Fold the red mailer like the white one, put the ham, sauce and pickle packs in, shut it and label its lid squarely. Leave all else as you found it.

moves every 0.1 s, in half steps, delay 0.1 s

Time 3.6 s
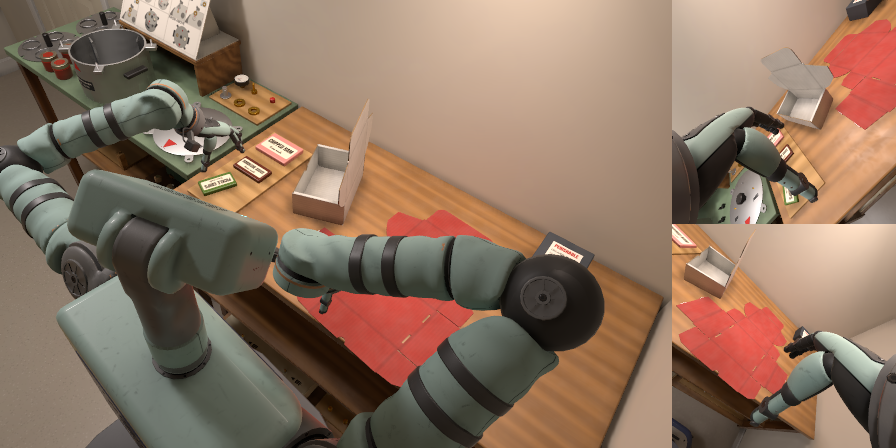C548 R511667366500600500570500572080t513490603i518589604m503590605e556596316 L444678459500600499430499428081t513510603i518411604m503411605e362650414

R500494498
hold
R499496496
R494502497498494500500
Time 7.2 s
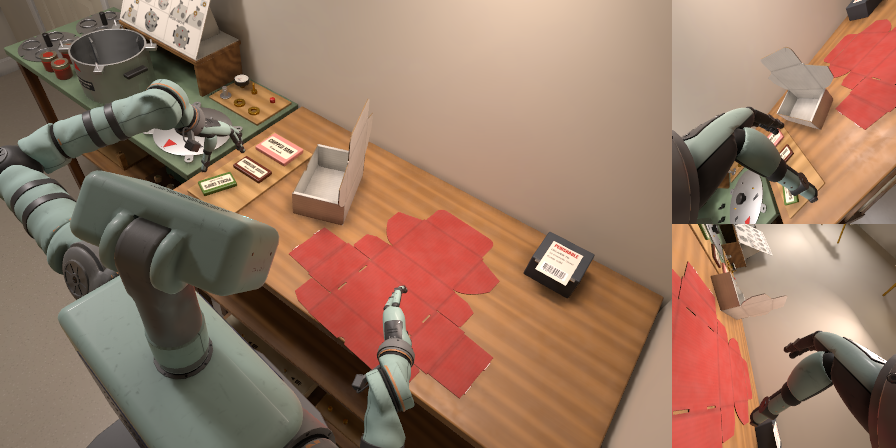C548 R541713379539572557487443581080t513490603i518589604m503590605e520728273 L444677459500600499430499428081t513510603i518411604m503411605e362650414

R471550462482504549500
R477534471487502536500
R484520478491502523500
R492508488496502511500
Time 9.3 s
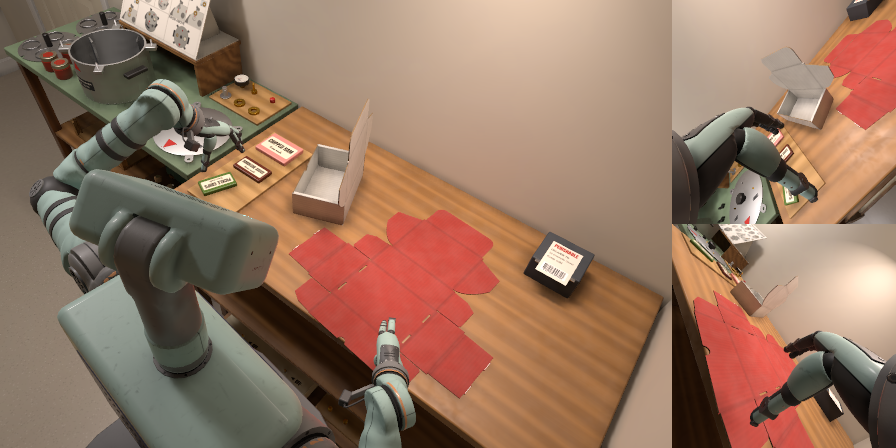C548 R534725371510589545510454588080t513490603i518589604m503590605e511727267 L444678459500600499430500428081t513510603i518411604m503411605e375679421

Le539542510
hold
hold
hold
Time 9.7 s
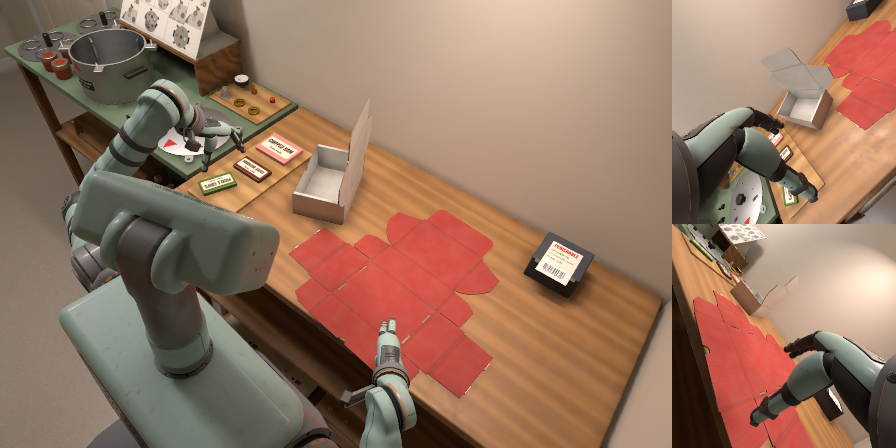C548 R534725371510589545510454588080t513490603i518589604m503590605e511728267 L445678459500600499430500428081t513510603i518411604m503411605e380685422

hold
hold
Ri499500500m500492500
Ri497500500m500471494
Ri496500500m501454476
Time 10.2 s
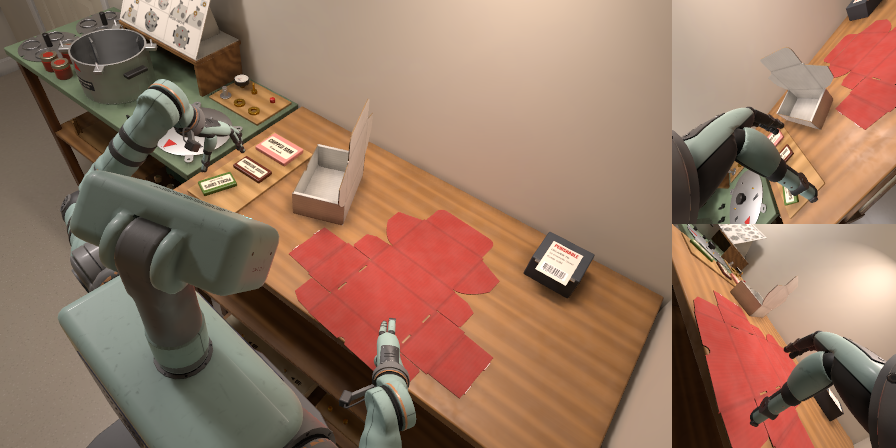C548 R534725371510589545510454588080t513490603i517589604m503585605e511728267 L444678459500600499430499428081t513510603i518411604m503411605e380684422

Ri496500500m502458464
Rm503477467
hold
Rm500498493
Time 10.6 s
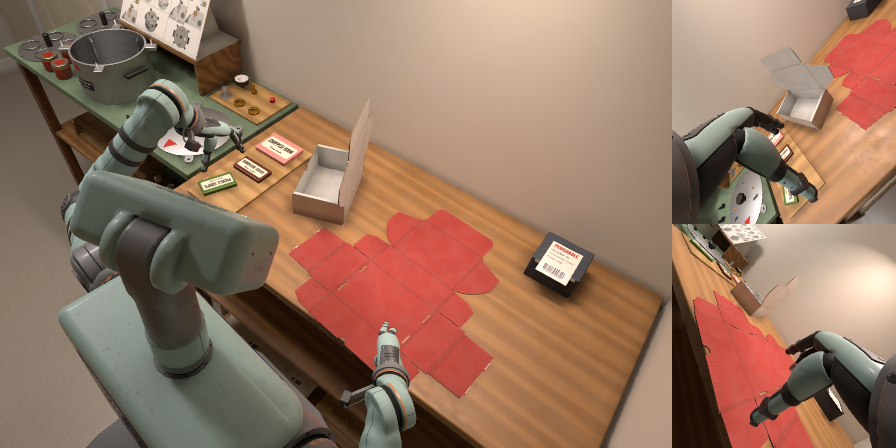C548 R534725371510589545510454588061t513490603i513588604m505538572e511728267 L444678459500600499430499428081t513510603i518411604m503411605e380684422

Rm500499495
Li501489495m500488498
Rm500500498 Li502491496m500482494
Li502493496m500482493
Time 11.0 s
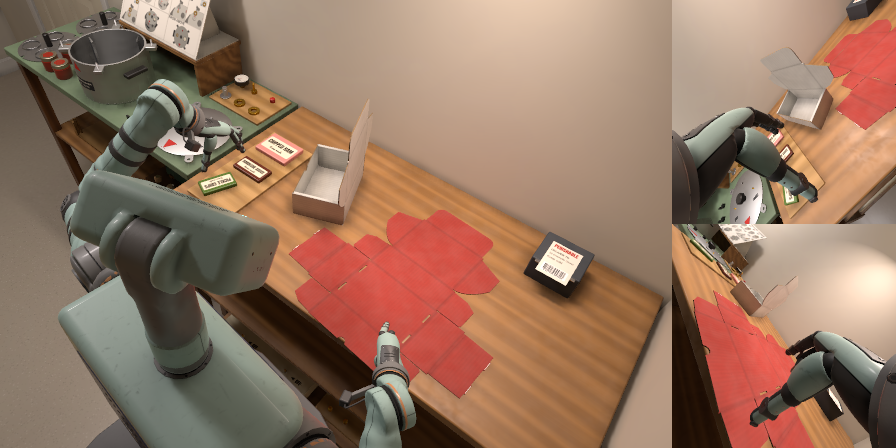C548 R534725371510589545510454588060t513489603i513588604m505536563e511728267 L444678459500600499430499428081t513510603i518409603m503408605e380684422

Li502493496m500482491
Li502491494m500486492
Li501489493m500489493
Li501490492m500492494
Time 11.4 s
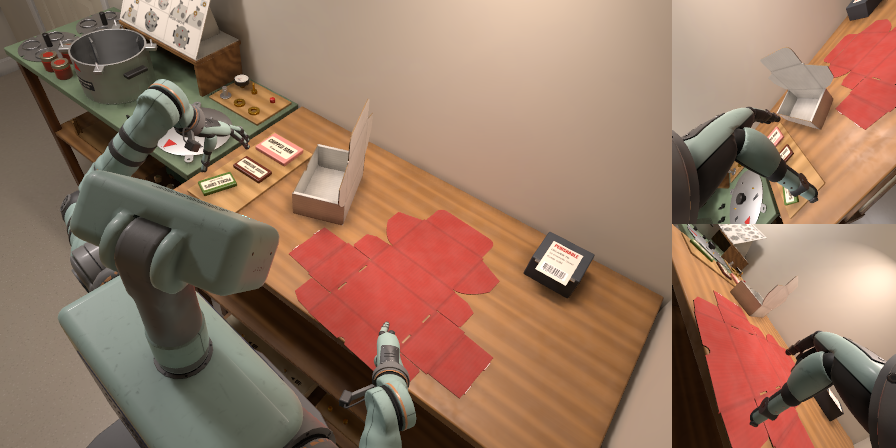C548 R534725371510589545510454588060t513489603i513588604m505537563e511728267 L444678459500600499430499428081t513511603i521396596m503382594e380684422

Li501491492m500494495
Li501492492m500495496
Li501491491m500496497
Lm500497498
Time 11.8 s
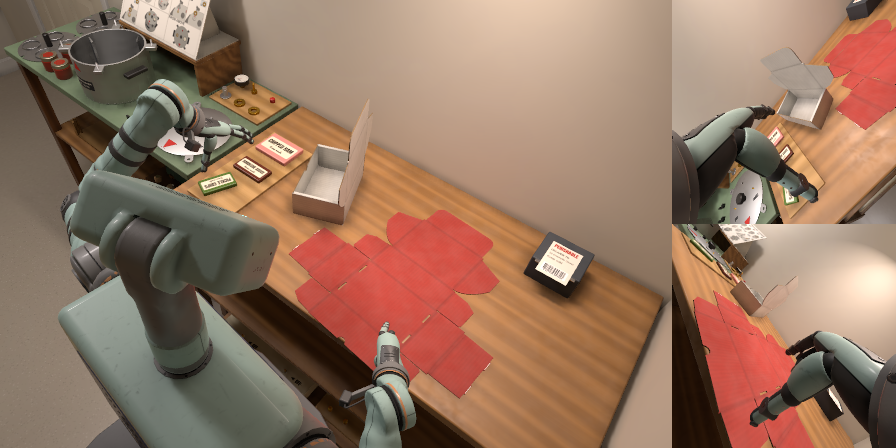C548 R534725371510589545510454588060t513489603i513588604m505537563e511728267 L444678459500600499430499428081t513511603i522385587m503375588e380684422

Lm500497498
hold
hold
hold
L501494496
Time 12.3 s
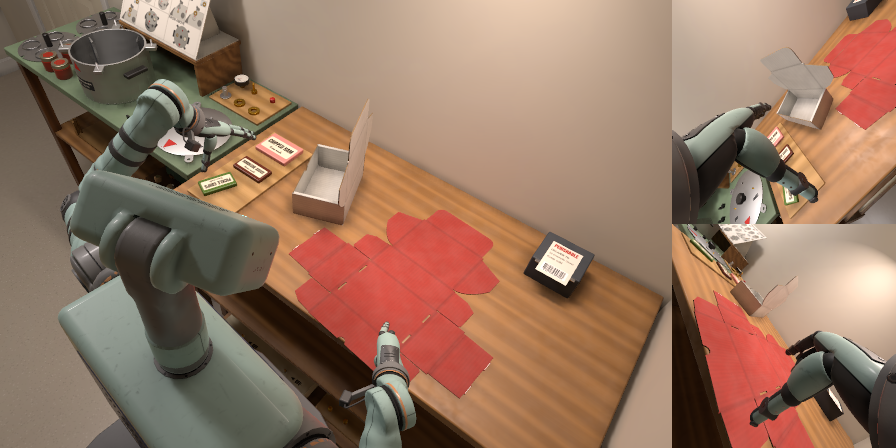C548 R534725371510589545510454588060t513489603i513588604m505537563e511728267 L444678459500600499430499428081t513511603i522380582m503371586e380684422

L501492494
hold
hold
hold
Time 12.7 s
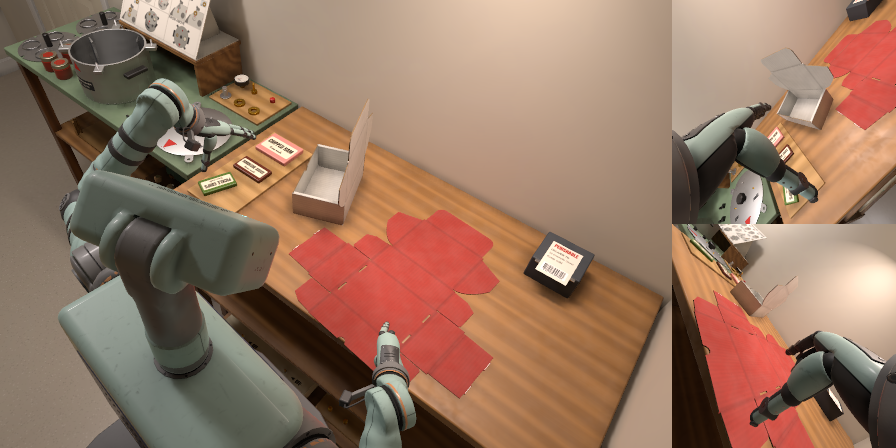C548 R534725371510589545510454588060t513489603i513588604m505537563e511728267 L444677458500600499430499428081t513511603i522380582m503371586e380684422

R497498495t500505501i500494501 L519508487502504500500
R495498495t500509500i500489495 L537522477502508502500
R495498495t500512495i500488491 L555534470503510507500e529516510
R495498495t500513488i500491488 L568544462503512507500e541528510
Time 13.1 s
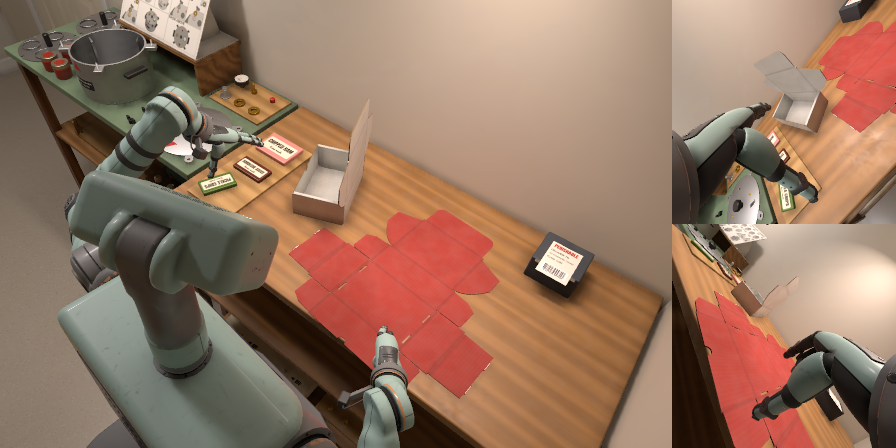C548 R533725370510589545510454588048t513496604i513577605m505537563e511728266 L450681456498600500428499431081t513511603i522380582m503371586e381685423

R495500495t500512487i500492489 L576550458503514507500e549530512
R493500495t500510491i500497494 L580552455502516509500e555530511
R493500495t500504496i500497497 L582554455502516509500e562534508
R491500494t500503499i500497500 L580554455503516507500e567538503
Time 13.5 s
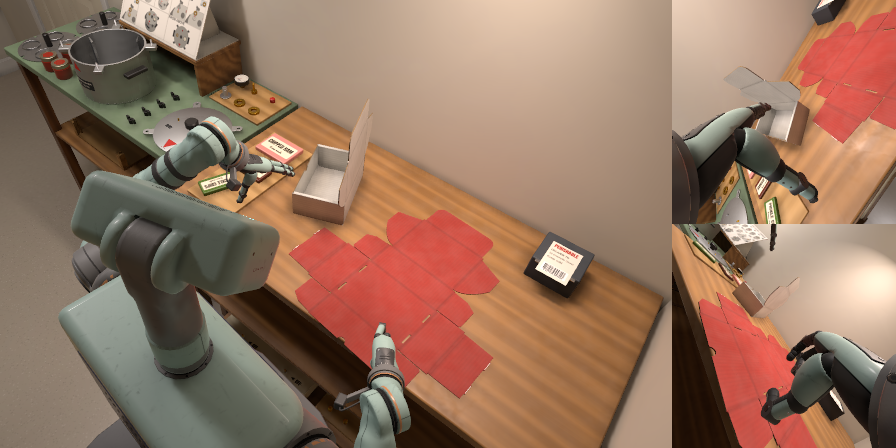C548 R531725369510589545510454588028t513511591i513568591m505537563e509727265 L469695446490599504420494440081t513511603i522380582m503371586e395693426

R491500492i501494499m500500499 L581554453503516507500e572540498
R491500492t500501500i500498500m500500499 L583554453505516507500e575540492
R489500494m500501500 L582554455505516507500e576540484
R487502493m500500501 L580554455502516509500e576540478
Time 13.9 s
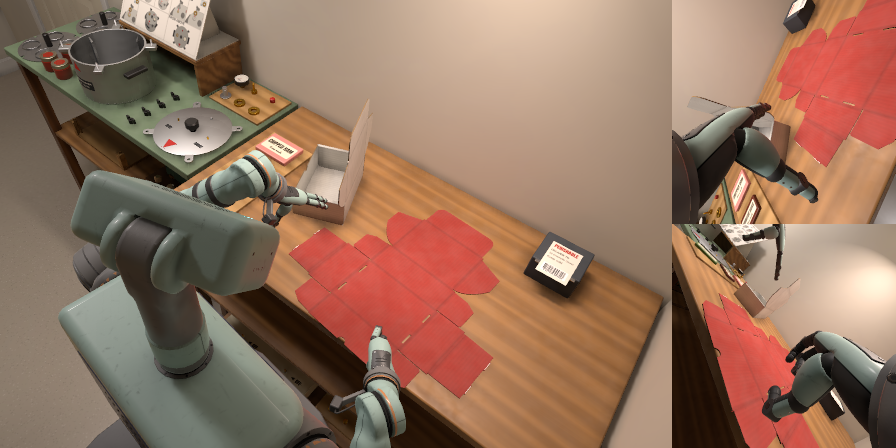C548 R529726368510589545510454588025t513513591i513564591m505537562e507727264 L485706437485599508414491449081t513511603i522380582m503371586e408699426

R487500491 L580554455502516509500
R487500491 L580556455503516507500
R487502491 L580556455503516507500
R487500493 L580554455503516507500
